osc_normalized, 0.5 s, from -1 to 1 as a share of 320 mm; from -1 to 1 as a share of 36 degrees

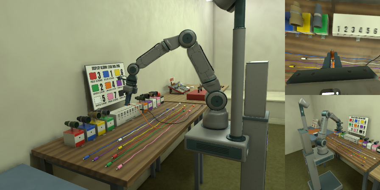R 549 207 165, 26 5 -96, 20 -98 0, 11. Base. Camera -228 1177 440, 55 -81 -18, -83 -55 -5

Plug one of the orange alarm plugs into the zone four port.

[0.127, -0.290, -0.249, 0.004, 0.008, -0.215, 1.00, 0.000, 0.000, 0.000]
